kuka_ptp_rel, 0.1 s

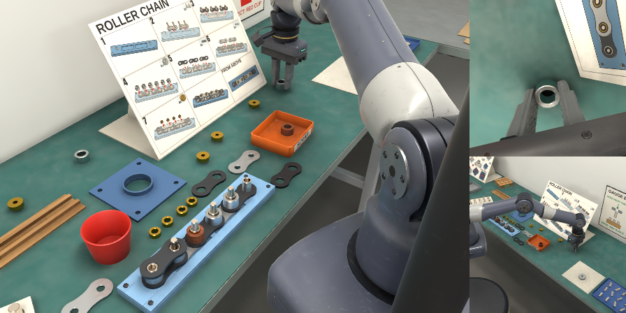R joints 20 80 24 0 76 51, 691 -227 19, -1 1 -100, 95 32 -1, 28. Torso joints 505. Base. Camera -181 417 593, 69 -40 -61, -50 -87 0

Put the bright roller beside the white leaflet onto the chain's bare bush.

PTP_REL {A1 0.04, A2 -0.67, A3 -0.33, A4 0.00, A5 0.99, A6 -0.03}
GRIP(17.9)
